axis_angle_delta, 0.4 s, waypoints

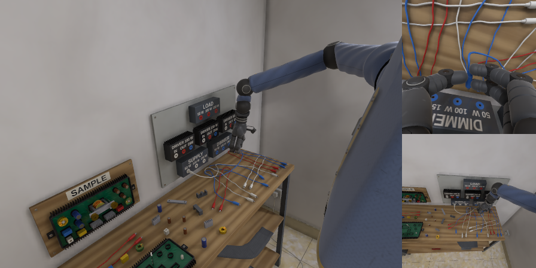R 735 -491 114, 11 3 -99, -17 98 2, 3, tips 0 -13 159, 15 9 160, -15 14 161. Base. Camera 113 538 750, 60 -70 -40, -77 -63 -6

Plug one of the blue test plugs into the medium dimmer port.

position: 4.0 -0.8 -1.2; rotation: -0.10 -0.07 -0.99 11.7; gripper: 0.0; thumb: 0.0 1.6 -1.1; index: 0.0 -1.3 -0.7; middle: 0.0 -1.4 -0.7
base: 0.0 0.0 0.0
